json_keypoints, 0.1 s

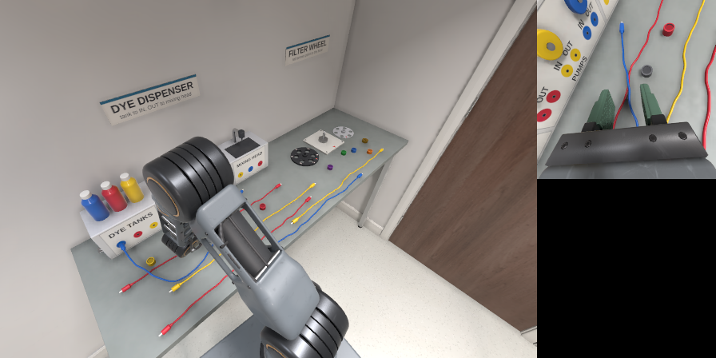R 500 -28 80, 45 -64 -62, -83 -56 -3, 42. Base. Camera 5 117 747, 57 -43 -70, -60 -80 0
{"arm": {"points": [445.6, 48.9, 154.8, 525.2, -10.4, 80.8, 474.2, -44.8, 79.1]}, "base": [0.0, 0.0, 0.000]}

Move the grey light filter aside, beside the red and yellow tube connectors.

{"arm": {"points": [453.3, 19.5, 139.9, 518.5, -53.6, 64.1, 461.6, -77.1, 62.8]}, "base": [-0.1, 0.0, 0.000]}
